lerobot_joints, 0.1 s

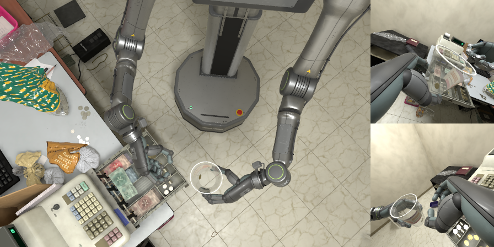R joints 11 20 104 55 -58 34, 643 -197 316, 12 83 -54, 99 -13 0, 14, tips 21 33 128, 21 78 130, 8 52 88, -12 48 78, -26 47 70. L joints 28 -4 67 58 -65 -2, 662 -59 225, -31 -79 -53, -93 35 2, 68, tips 18 -14 148, 25 -101 149, 5 -99 149, -15 -94 145, -32 -106 130. Torso joints 945. Camera 705 -141 1278, -23 -3 -97, -10 99 0
{"right_j1.pos": 11.5, "right_j2.pos": 19.5, "right_j3.pos": 103.9, "right_j4.pos": 55.5, "right_j5.pos": -58.0, "right_j6.pos": 34.0, "right_grip.pos": 12, "right_thumb_x.pos": 20.8, "right_thumb_y.pos": 33.2, "right_thumb_z.pos": 128.0, "right_index_x.pos": 20.9, "right_index_y.pos": 77.7, "right_index_z.pos": 130.0, "right_middle_x.pos": 7.8, "right_middle_y.pos": 52.0, "right_middle_z.pos": 87.9, "right_ring_x.pos": -12.0, "right_ring_y.pos": 47.8, "right_ring_z.pos": 78.4, "right_little_x.pos": -25.9, "right_little_y.pos": 46.8, "right_little_z.pos": 70.4, "left_j1.pos": 28.4, "left_j2.pos": -3.8, "left_j3.pos": 66.8, "left_j4.pos": 57.7, "left_j5.pos": -64.8, "left_j6.pos": -2.3, "left_grip.pos": 59, "left_thumb_x.pos": 17.8, "left_thumb_y.pos": -14.2, "left_thumb_z.pos": 148.2, "left_index_x.pos": 24.8, "left_index_y.pos": -100.9, "left_index_z.pos": 149.2, "left_middle_x.pos": 4.8, "left_middle_y.pos": -98.6, "left_middle_z.pos": 148.9, "left_ring_x.pos": -14.6, "left_ring_y.pos": -94.1, "left_ring_z.pos": 144.6, "left_little_x.pos": -32.2, "left_little_y.pos": -105.5, "left_little_z.pos": 130.1, "t1.pos": 945.0}

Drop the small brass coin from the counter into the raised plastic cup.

{"right_j1.pos": 11.3, "right_j2.pos": 19.5, "right_j3.pos": 104.0, "right_j4.pos": 55.4, "right_j5.pos": -57.9, "right_j6.pos": 34.1, "right_grip.pos": 12, "right_thumb_x.pos": 20.8, "right_thumb_y.pos": 32.6, "right_thumb_z.pos": 128.1, "right_index_x.pos": 20.9, "right_index_y.pos": 77.7, "right_index_z.pos": 130.0, "right_middle_x.pos": 7.8, "right_middle_y.pos": 51.8, "right_middle_z.pos": 87.4, "right_ring_x.pos": -12.0, "right_ring_y.pos": 47.8, "right_ring_z.pos": 78.1, "right_little_x.pos": -25.3, "right_little_y.pos": 46.8, "right_little_z.pos": 70.2, "left_j1.pos": 28.3, "left_j2.pos": -3.9, "left_j3.pos": 64.3, "left_j4.pos": 62.3, "left_j5.pos": -62.8, "left_j6.pos": -4.4, "left_grip.pos": 46, "left_thumb_x.pos": 18.0, "left_thumb_y.pos": -22.3, "left_thumb_z.pos": 147.9, "left_index_x.pos": 24.8, "left_index_y.pos": -96.5, "left_index_z.pos": 149.2, "left_middle_x.pos": 4.9, "left_middle_y.pos": -95.1, "left_middle_z.pos": 148.4, "left_ring_x.pos": -14.7, "left_ring_y.pos": -93.9, "left_ring_z.pos": 144.5, "left_little_x.pos": -32.3, "left_little_y.pos": -107.0, "left_little_z.pos": 130.0, "t1.pos": 945.0}
